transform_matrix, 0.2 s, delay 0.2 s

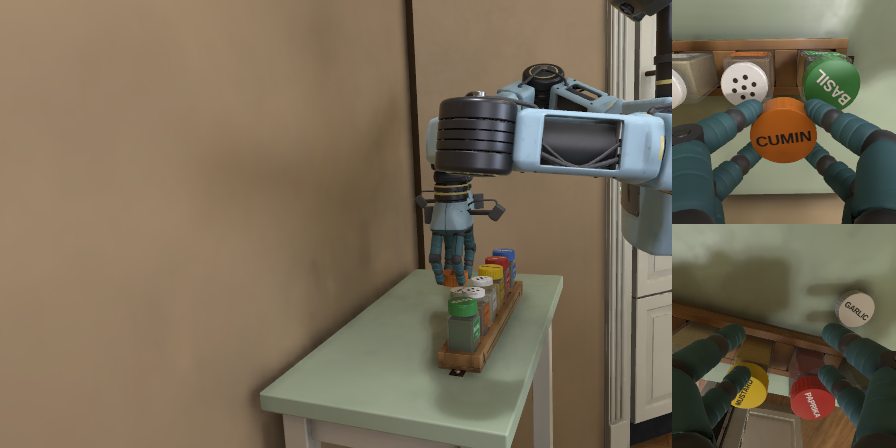R 426 -179 138, 0 1 -100, 16 -99 -1, 55, tips 19 -36 131, 19 36 131, -19 36 131, -19 -35 130. L 405 43 147, 1 1 -100, 13 99 1, 28, tips 19 22 130, 19 -23 131, -19 -23 131, -19 23 131. Base. Camera 242 1046 420, 35 -92 -17, -94 -34 -7
right matrix: 0.987 0.163 -0.002 0.426 0.163 -0.987 0.010 -0.179 -0.001 -0.010 -1.000 0.138; gripper: 0.055; thumb: 0.019 -0.036 0.131; index: 0.019 0.036 0.131; middle: -0.019 0.036 0.131; ring: -0.019 -0.035 0.130
left matrix: -0.992 0.128 0.007 0.405 0.128 0.992 0.007 0.043 -0.006 0.007 -1.000 0.147; gripper: 0.028; thumb: 0.019 0.022 0.130; index: 0.019 -0.023 0.131; middle: -0.019 -0.023 0.131; ring: -0.019 0.023 0.131
base: 0.000 0.000 0.000

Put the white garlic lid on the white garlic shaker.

right matrix: 0.982 0.189 -0.005 0.431 0.189 -0.982 -0.005 -0.206 -0.006 0.004 -1.000 0.133; ring: -0.019 -0.036 0.130
left matrix: -0.999 -0.044 -0.002 0.389 -0.044 0.999 0.002 0.026 0.002 0.002 -1.000 0.146; gripper: 0.014; thumb: 0.019 0.008 0.126; index: 0.019 0.001 0.121; middle: -0.019 0.000 0.122; ring: -0.019 0.000 0.122
